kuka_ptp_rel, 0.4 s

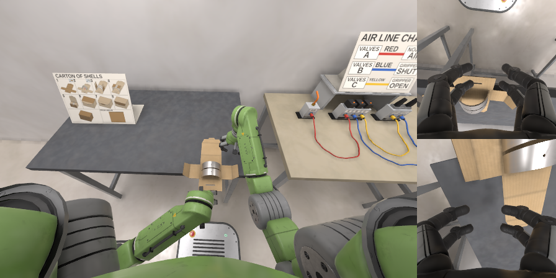R joints -12 -18 76 58 123 145 54, 491 -107 77, 7 3 -100, 17 98 4, 51, tips 19 -35 135, 18 32 131, -18 32 131, -18 -32 131. L joints -59 -51 49 117 30 -130 14, 265 33 29, 34 0 -94, -6 100 -3, 51, tips 18 35 147, 18 -33 146, -18 -33 146, -18 33 147. Torso joints 709. Base. Head 2 54. Camera 104 3 697, 59 2 -81, 4 -100 0

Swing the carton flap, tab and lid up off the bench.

R: PTP_REL {A1 -3.04, A2 20.18, A3 -12.94, A4 -12.72, A5 5.99, A6 -9.28, A7 4.84}
R: GRIP(44.4)
R: SET_thumb({thumb_x 0.0, thumb_y 1.7, thumb_z -1.5})
R: SET_index({index_x 0.0, index_y 1.0, index_z -0.1})
R: SET_middle({middle_x 0.0, middle_y 0.6, middle_z -0.1})
R: SET_ring({ring_x 0.0, ring_y 0.4, ring_z -1.0})
L: PTP_REL {A1 -4.32, A2 5.76, A3 -3.54, A4 -5.82, A5 -6.02, A6 4.97, A7 -1.55}
L: GRIP(45.2)
L: SET_thumb({thumb_x 0.0, thumb_y -2.2, thumb_z 0.0})
L: SET_index({index_x 0.0, index_y 1.1, index_z -0.1})
L: SET_middle({middle_x 0.0, middle_y 0.2, middle_z -0.1})
L: SET_ring({ring_x 0.0, ring_y 0.1, ring_z -0.1})
